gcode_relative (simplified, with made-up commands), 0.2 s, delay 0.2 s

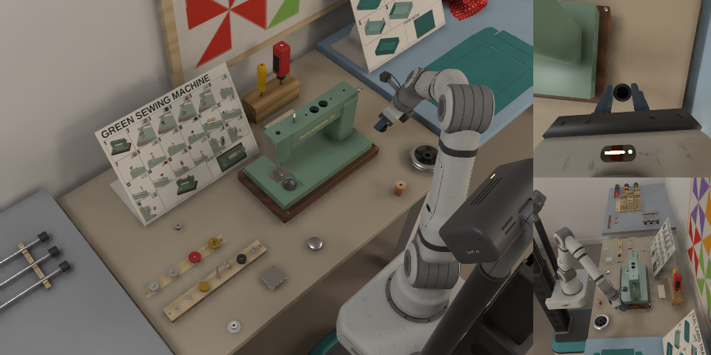R 471 -305 863, 36 6 -93, 16 -99 0, 32. Base. Camera -146 721 2079, 45 -41 -79, -67 -75 0

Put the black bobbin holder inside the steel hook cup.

G91 G1 X0.7 Y53.8 Z9.8 A0.2 B-0.2 C-1.3 S0.0
